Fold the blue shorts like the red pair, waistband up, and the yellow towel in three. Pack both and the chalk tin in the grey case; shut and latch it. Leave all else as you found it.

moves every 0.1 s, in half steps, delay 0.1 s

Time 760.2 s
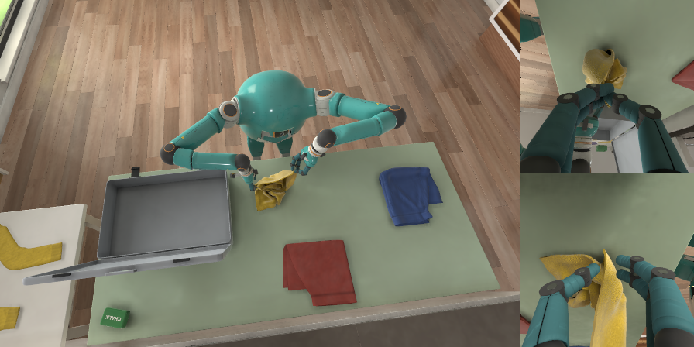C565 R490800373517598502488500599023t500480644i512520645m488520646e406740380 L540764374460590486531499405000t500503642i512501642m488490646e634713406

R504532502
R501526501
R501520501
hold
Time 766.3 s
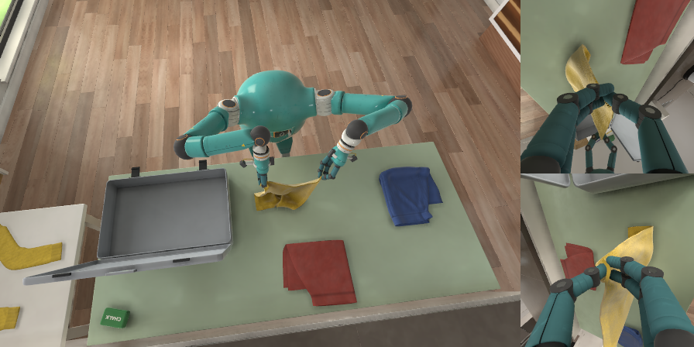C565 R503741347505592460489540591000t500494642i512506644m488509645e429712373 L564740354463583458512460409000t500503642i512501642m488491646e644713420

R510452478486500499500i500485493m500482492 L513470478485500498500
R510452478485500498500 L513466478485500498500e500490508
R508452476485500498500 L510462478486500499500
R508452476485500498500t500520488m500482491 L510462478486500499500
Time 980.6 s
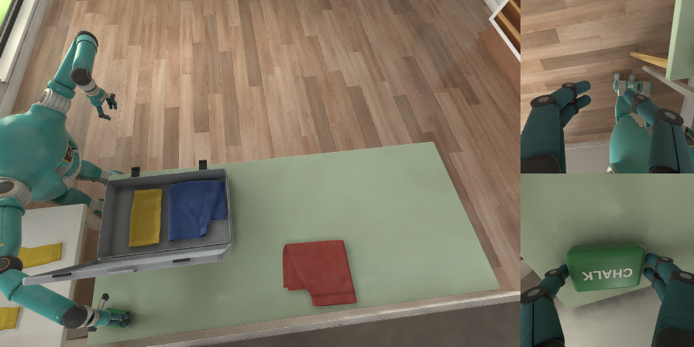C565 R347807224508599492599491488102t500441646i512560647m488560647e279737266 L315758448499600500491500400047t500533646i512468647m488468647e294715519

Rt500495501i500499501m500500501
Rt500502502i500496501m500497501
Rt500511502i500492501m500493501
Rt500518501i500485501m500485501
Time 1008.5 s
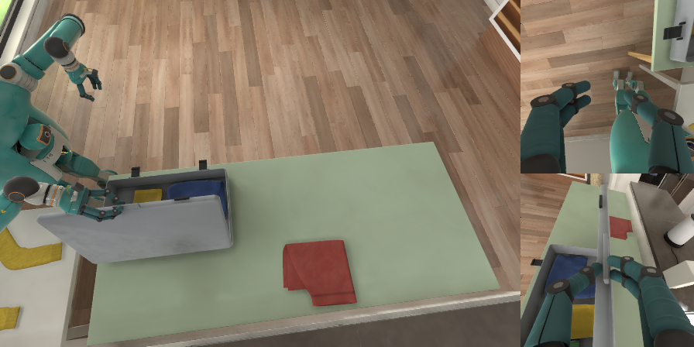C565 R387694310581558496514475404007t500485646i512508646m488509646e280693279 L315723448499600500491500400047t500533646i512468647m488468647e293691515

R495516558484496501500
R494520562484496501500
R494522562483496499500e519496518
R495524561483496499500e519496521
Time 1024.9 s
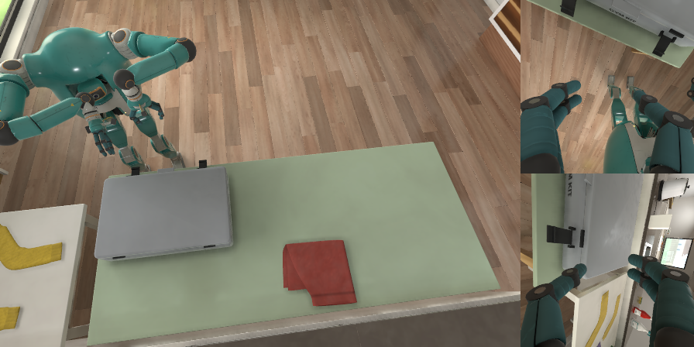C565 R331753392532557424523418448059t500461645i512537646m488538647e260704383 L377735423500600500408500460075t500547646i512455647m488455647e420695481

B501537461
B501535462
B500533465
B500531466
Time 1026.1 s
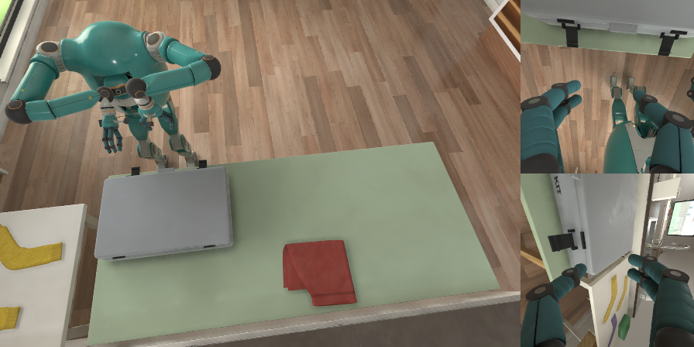C565 R337753396510557419508418444059t500461645i512537646m488538647e267704407 L390735412500600500401500486075t500547646i512455647m488455647e448695455

B499508491
B500505494
hold
hold
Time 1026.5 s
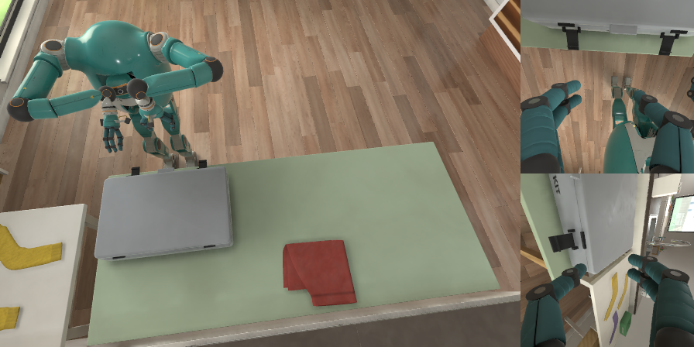C565 R337753396508557418506418443059t500461645i512537646m488538647e268704410 L391735412500600500401500489075t500547646i512455647m488455647e451695453

hold
hold
hold
hold
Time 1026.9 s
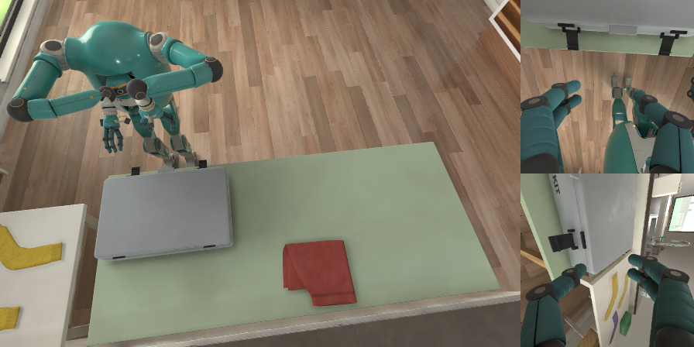C565 R337753396508557418506418443059t500461645i512537646m488538647e268704410 L390735411500600500401500489075t500547646i512455647m488455647e451695452

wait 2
Rt500503501i500500501m500499501
Rt500517504i500495504m500498504
Rt500540503i500483508m500485507
Rt500558494i500476508m500477507
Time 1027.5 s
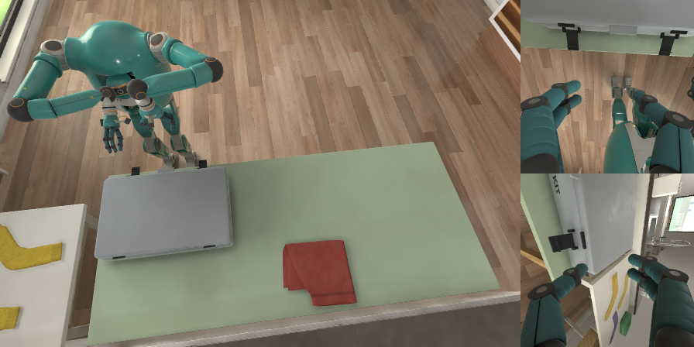C565 R337753396508557418506418443055t500465647i512537648m488537648e268704410 L391735411500600500401500489075t500547646i512455647m488455647e451695452

Rt500563481i500475505m500476505
hold
Rt500524486
Rt500513492i500494499m500490499
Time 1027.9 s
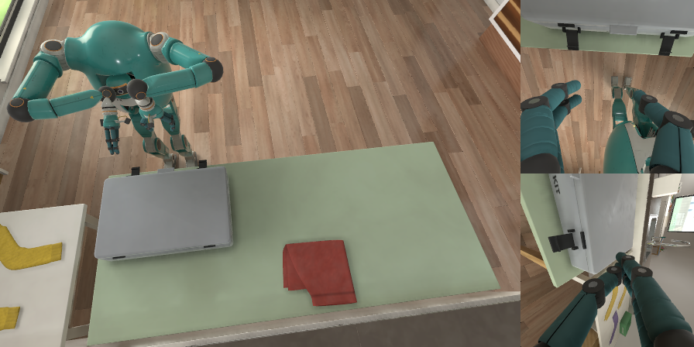C565 R337753396508557418506418443000t500520644i512522657m488522657e268704410 L391735411500600500401500489075t500547646i512455647m488455647e451695452

Rt500507495i500482491m500481491
Rt500495499i500483477m500482477
Rt500483500i500485459m500487460
Rt500479501i500494457m500495457
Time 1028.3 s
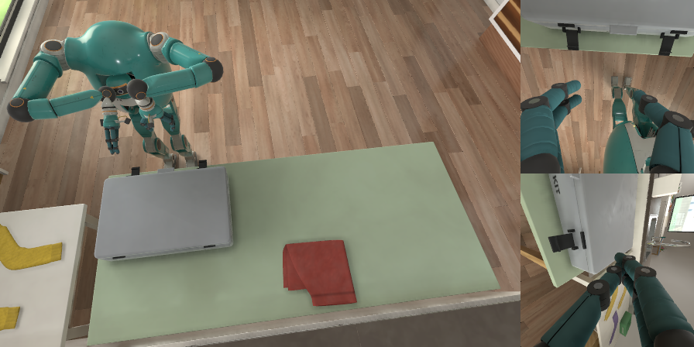C565 R337753396508557418506418443000t500519644i512517653m488517653e268704410 L391735411500600500401500489075t500547646i512455647m488455647e451695452

Rt500479505i500500469m500500471
Rt500480509i500501481
Ri500499486m500499488
Rt500475517
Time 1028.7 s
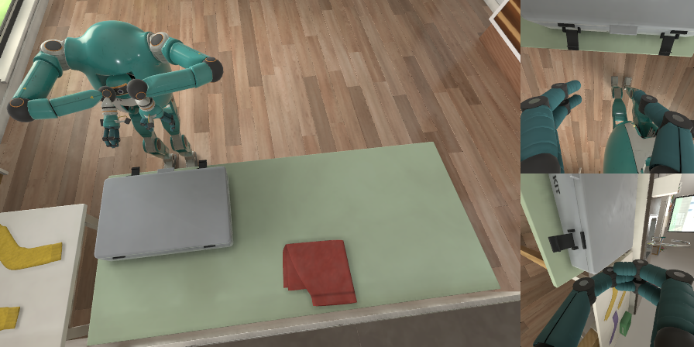C565 R337753396508557418506418443000t500525626i512515623m488516623e268704410 L391735411500600500401500489075t500547646i512455647m488455647e451695452

R500502500i500498488m500498490 L496502496t500501500i500498500m500499500
R501506501503498500500t500480516i500498488m500498491 L488508487
R501512501t500474520 L480516475t500504500i500496500m500496500
R501516501503496500500t500473520i500499489m500499491 L472522466
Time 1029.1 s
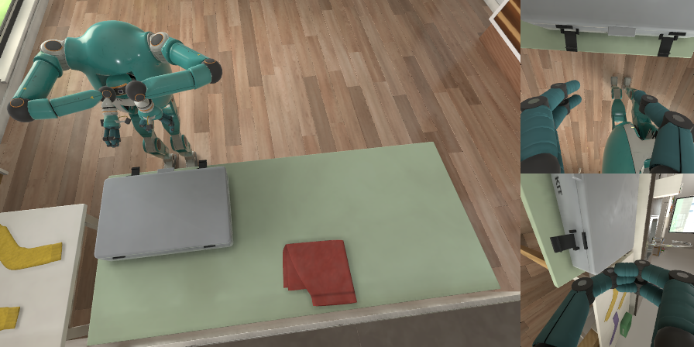C565 R338754396509558419507419442000t500525624i512516621m488517621e268704410 L389737409500600500401500489077t500547646i512453647m488454647e450695451

R503520503506494500500i500499489 L466526458497500500500t500506500i500495500m500494500
R504522504507494502500t500472521m500499491 L460530452i500496500
R502526506507496502500t500472521m500500492 L459532448497498500500t500506500i500494500m500494500
R502530506507494499500t500472521i500500489 L458534447
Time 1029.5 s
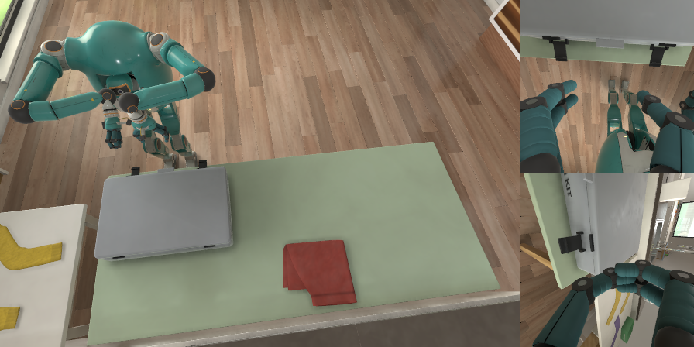C565 R338759397511561422510421440000t500525623i512517621m488517621e267707410 L381743400500600499401500489087t500553646i512449647m488448647e443699443

R502530506507494499500m500501491 L459532448497500500500t500505500i500494500m500495500
R500530506507494502500t500471521 L458534449496500498500t500504500i500495500m500495500
R500530508507494502500t500470522i500501489e494508500 L458532449t500505500i500495500m500495500
R500532508506494500500m500501492e494510500 L459534448497500500500t500505500i500495500m500495500
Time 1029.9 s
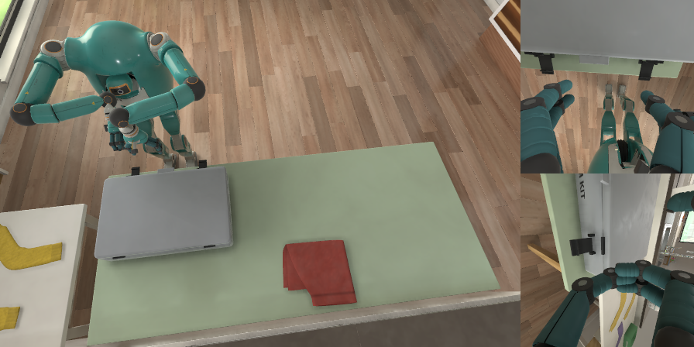C565 R339766399514565426513424436000t500526623i512517620m488518621e265710410 L372750388501600498401500488099t500558646i512442647m488443647e433703435

R498532507506496500500t500471521e496514501 L460534450t500506500i500495500m500495500
R500534508506496500500m500501492 L460536450t500505500i500495500m500495500
R498534510506496500500 L460534450497500500500t500505500i500495500m500495500
R498538510504498502500 L460536450t500504500i500495500m500495500
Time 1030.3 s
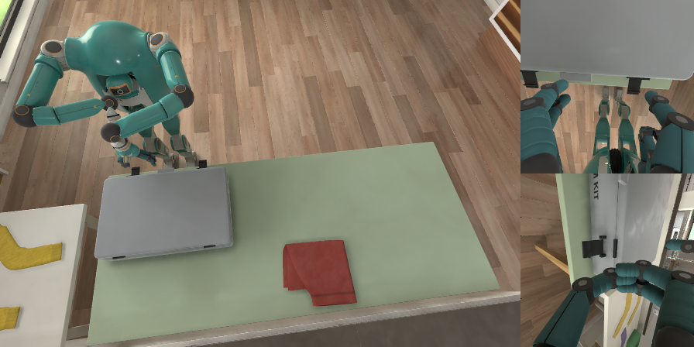C565 R338773401517568429515427433000t500526622i512517620m488518620e264713410 L363758377500600497401500488111t500565646i512437647m488437647e420706428

R499538511504498502500i500501489 L459536451t500505500i500495500m500494500
R498538513506496500500m500501492 L460536450497500500500t500505500i500496500
R498538513506496500500t500471522 L462534451t500505500i500495500m500495500
R498538513504498502500e504518502 L464532457
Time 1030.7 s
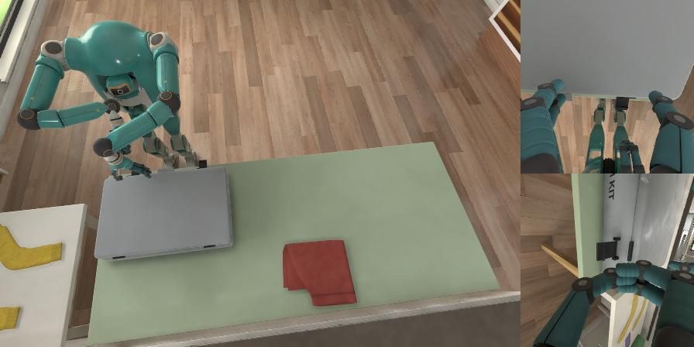C565 R338781403517571432517430431000t500526622i512517620m488518620e264719410 L354766366501600496401500488124t500571646i512430647m488430647e406710424

R499532511504498502500 L470528463497500500500t500503500i500497500m500497500
R500526508 L478522472i500498500m500498500
R500518506m500501492 L486516481
hold
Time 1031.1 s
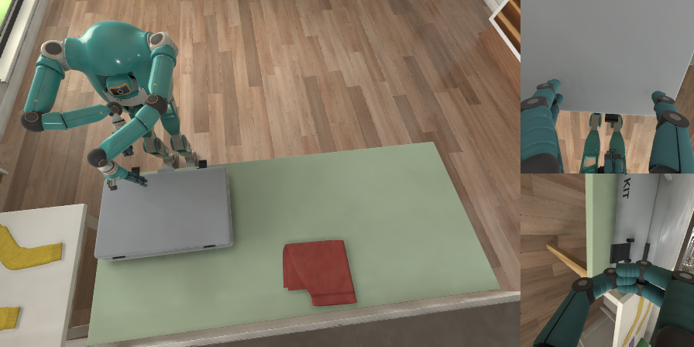C565 R338788405518573434519432429000t500526622i512518620m488518620e264723411 L348771358501600495401500488126t500575646i512426647m488426647e392713422

L497500497
Rt500472523i500501489
R499500501t500473521 L500500500
R497502500t500474521i500500489
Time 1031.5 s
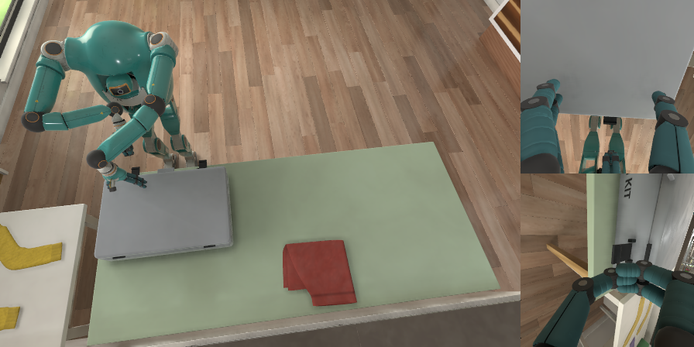C565 R338788405518573434519432430000t500526622i512518620m488519620e265724411 L347772358501600495401500488126t500575646i512426647m488426647e390713422

R499506499t500476520i500501489 L500502500
R500508500t500470523 L500506500
R501512501t500473522 L500508500
R500516500500498500500t500475521 L500508500
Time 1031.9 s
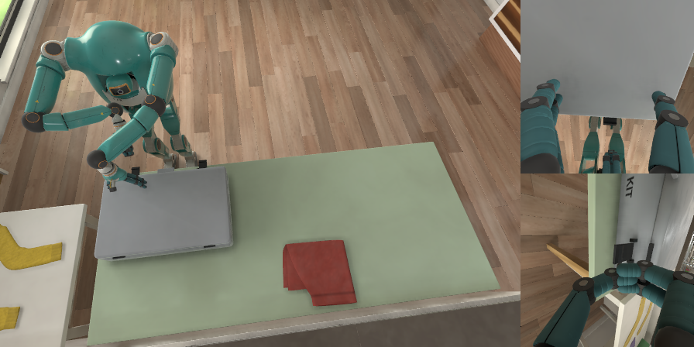C565 R338790405518573434519432430000t500527621i512518620m488519620e264724411 L347773358501600495401500488126t500575646i512426647m488426647e390713422

R500518500t500471523 L500510500
R500518500t500474521 L500510500
R500518500t500473521m500500492 L500510500
R500518500t500473522 L500510500
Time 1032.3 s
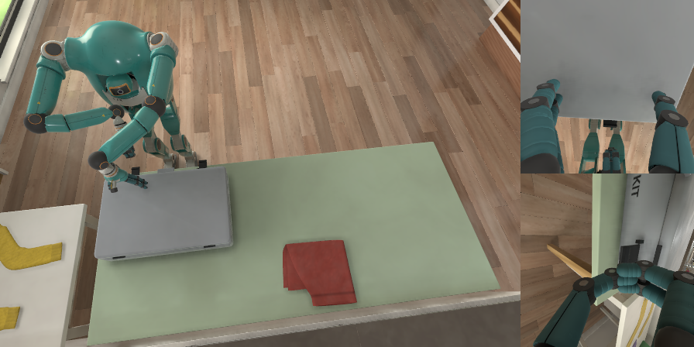C565 R338793405518573434519432430000t500527621i512519619m488519620e264727412 L347775358501600495401500487126t500575646i512426647m488426647e390714422

R500518500t500473521e503504500 L500512500
R500518500t500469524i500501490 L500510500
R500516500 L500508500
R499514501501500501500t500470523 L500508500
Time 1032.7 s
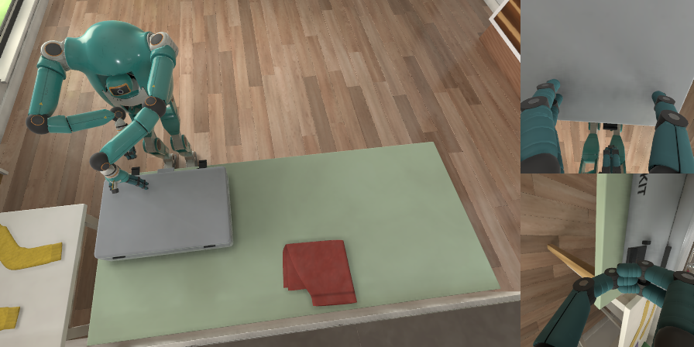C565 R338797405518573434519432430000t500527621i512519619m488519620e265729412 L348777358501600495401500487126t500575646i512426647m488426647e390715422

R500510500t500469524 L500506500
R500508500 L500504500
hold
Rt500470523
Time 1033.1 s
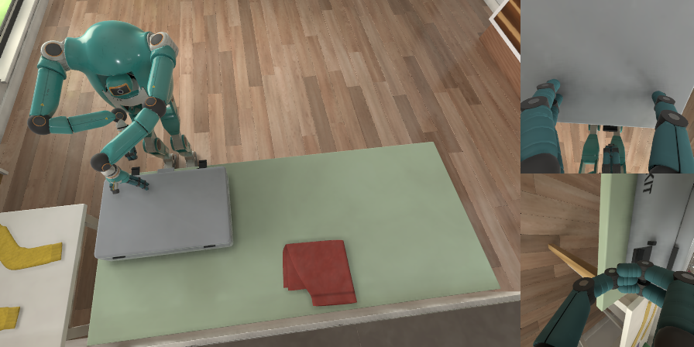C565 R338800406518573434520432429000t500527621i512519619m488519620e265730412 L348778358501600495401500488126t500575646i512426647m488426647e390716422

Rt500469524
Rt500470523
Rt500476519i500501495m500502494
Rt500459528i500509510m500509508
Rt500429533i500531525m500530524
Rt500401525i500554526m500553526
Rt500404515i500558517m500555518
Rt500449492i500534502m500532504
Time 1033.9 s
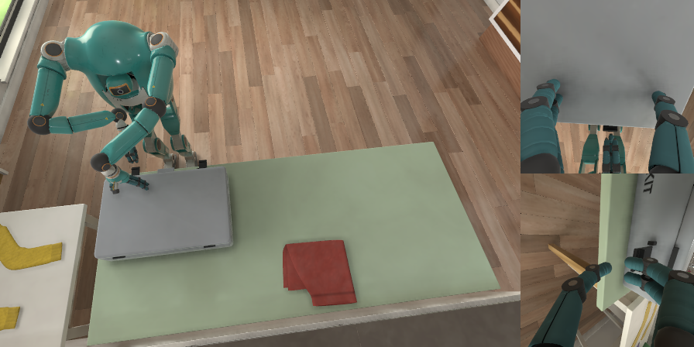C565 R338800406518573434520432429051t500475654i512543644m488543643e265731412 L347778358501600495401500487126t500575646i512426647m488426647e390716422

Rt500481492i500512498
Rt500493496m500504499
Rt500497499i500499500m500502500
R500500500499498501500i500499500m500501499
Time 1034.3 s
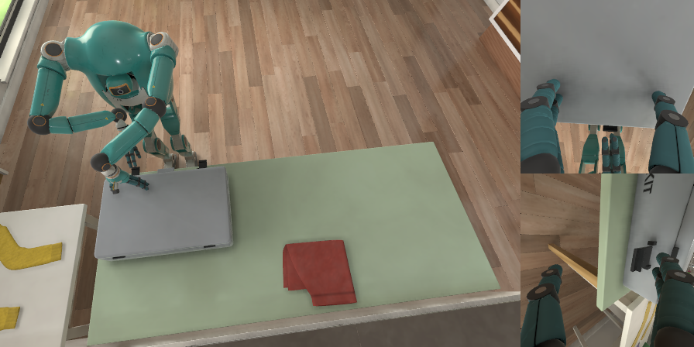C565 R338800406518573434520432429126t500424645i512577646m488575647e265731412 L348778358501600495401500487126t500575646i512426647m488426647e390716422

R503498500497492505500m500499500
R505496503495486510500t500501500i500499500
R510496505494482514500t500502500m500499500
R511496506492478518500
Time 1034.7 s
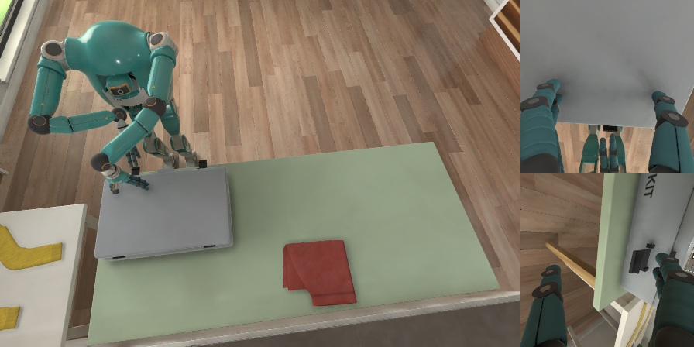C565 R338799406519573434526431432126t500423645i512576646m488576646e266729412 L348778358501600495401500487126t500575646i512426647m488426647e390716422

R511496506490474519500e526474493
R512496505489472521500
R512496505489470521500i500499500m500499500
R512498505490472522500t500501500
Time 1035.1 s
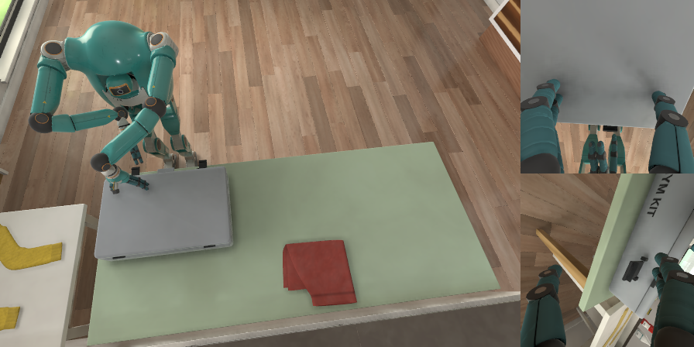C565 R341798407521570432548432444126t500424645i512575646m488575646e272725411 L348778358501600495401500487126t500575646i512426647m488426647e390716422

R512498505489472523500
R513498502489472521500
R513500502489472521500e528472499
R513500502489472521500
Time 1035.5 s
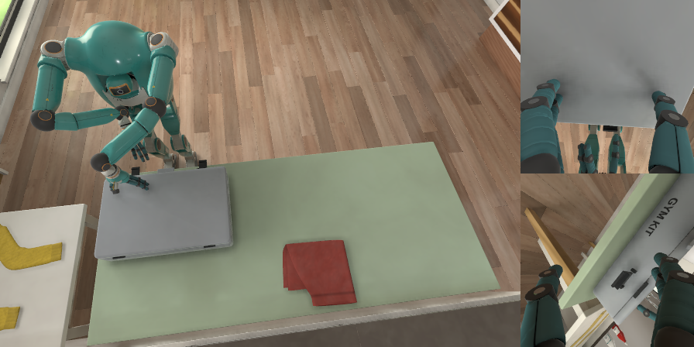C565 R344798408525568431569438463126t500425645i512574646m488574647e277720410 L348778358501600495401500487126t500575646i512426647m488426647e390716422

R513498502490472522500
R513500502490472522500
R513500502487472522500
R514502501489472521500
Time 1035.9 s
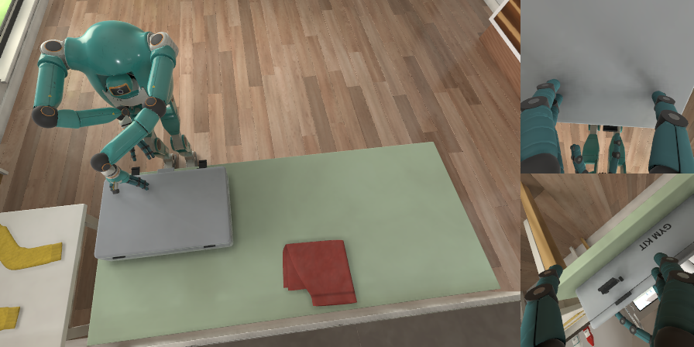C565 R346798408529567431584448485126t500425645i512574646m488574647e283714410 L348778358501600495401500487126t500575646i512426647m488426647e390716422

R514504501490472522500e531474505
R513504502490472522500e532472506
R513504502489472521500e529476506
R513504499489472521500
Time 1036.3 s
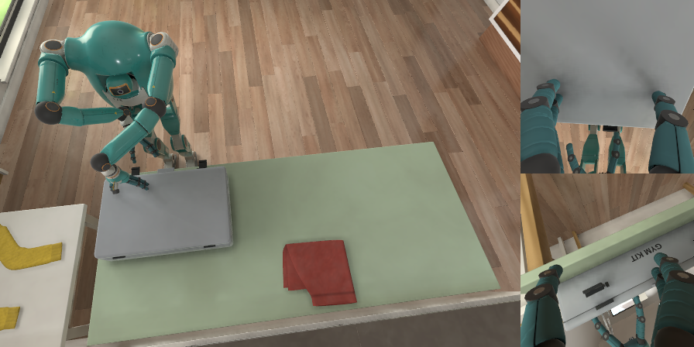C565 R349798409532566432592463508126t500425645i512574646m488574647e290709412 L348778358501600495401500487126t500575646i512426647m488426647e390716422

R514506501490472522500
R514508501490472522500 L500500500
R513508499487472522500
R513508499489472521500
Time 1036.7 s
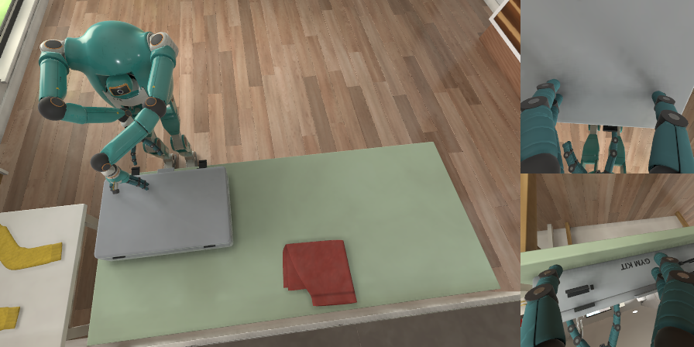C565 R352800409536566434593479530126t500425645i512574646m488574647e296705413 L348778358501600495401500487126t500575646i512426647m488426647e390716422

R513508499490474519500e529482512
R510506499492478515500e526484511
R507506499495484512500
R507504499497490508500
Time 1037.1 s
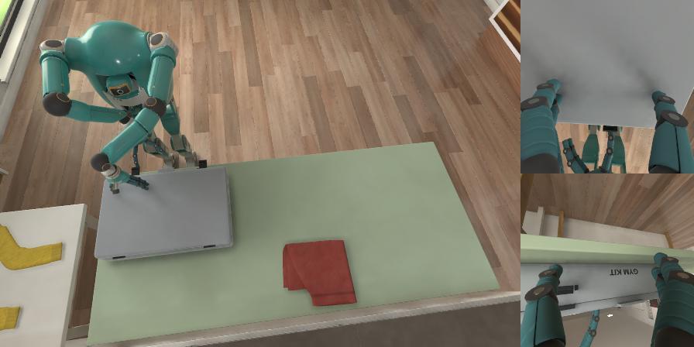C565 R355802409540566436587495549126t500425645i512574646m488574647e302702416 L348778358501600495401500487126t500575646i512426647m488426647e390716422

R503502500498496504500
hold
hold
R500500500500500500500
L500504500
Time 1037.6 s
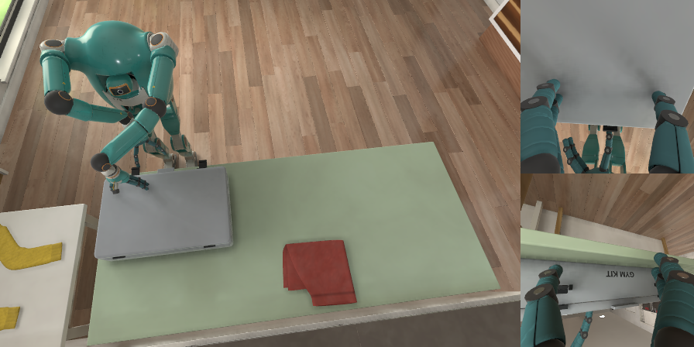C565 R356802409540567437585500553126t500425645i512574646m488574647e303701416 L347778358501600495401500487126t500575646i512426647m488426647e390716422

L500510500
L500514500
L500516500
L500518500
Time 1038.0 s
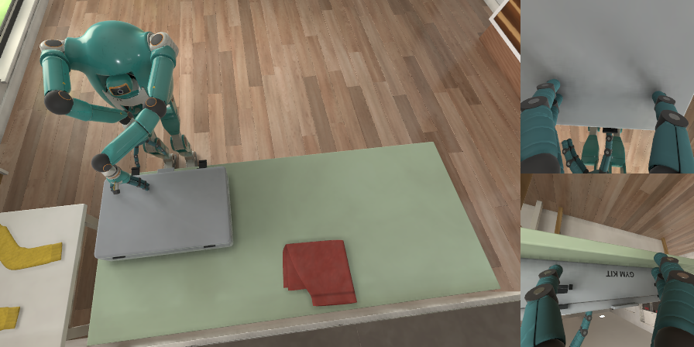C565 R356802409540567437585500553126t500425645i512574646m488574647e303701416 L347779358500600494401500488126t500575645i512426647m488426647e390717422

L500522500
L500524500m500501500
Li500501500
L501526499m500502501
hold
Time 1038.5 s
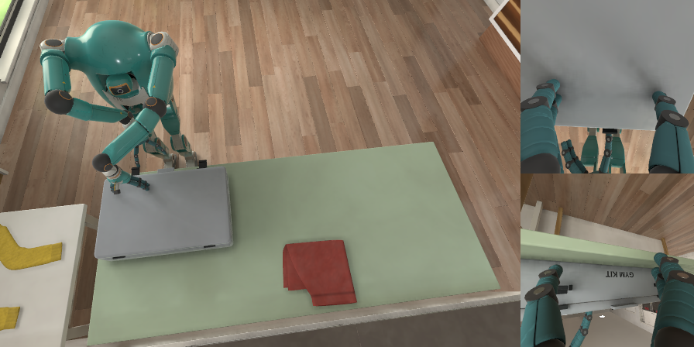C565 R356802409540567437585500553126t500425645i512574646m488574647e303701416 L347780358499600494401499488126t500576645i512425647m488425646e390717422

Lm500503501
hold
Lm500504501
hold
Lt500498500i500502500m500504502
R499498493 Li500502501
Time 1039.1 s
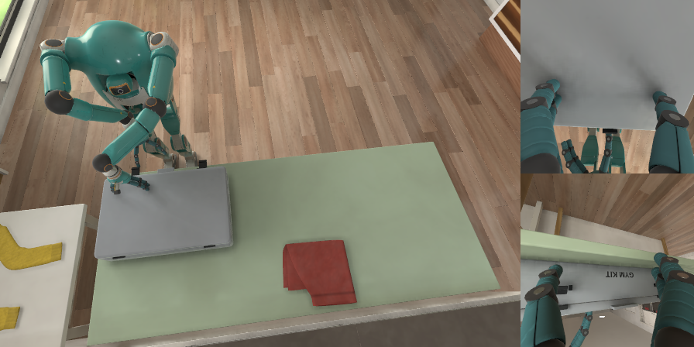C565 R356802409540567437585500553126t500425645i512574646m488574647e303701416 L348780357499600495401499488126t500576645i512425646m488425645e390717422

R501498489 Lt500498501m500505503
R501498486
R501500486
R501500486
